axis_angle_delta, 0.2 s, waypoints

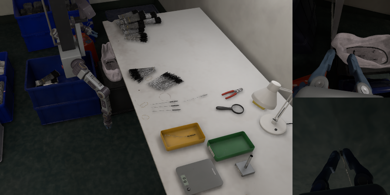R 179 -390 92, 0 3 -100, 99 -10 0, 7. L 294 369 604, 79 -22 -58, -26 -97 1, 28. Base. Camera -31 -1945 2058, 24 65 -72, 94 -34 1

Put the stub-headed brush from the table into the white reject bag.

right position: 0.0 0.1 0.0; gripper: 0.8
left position: 0.0 0.0 0.0
base: -0.2 0.9 -0.2
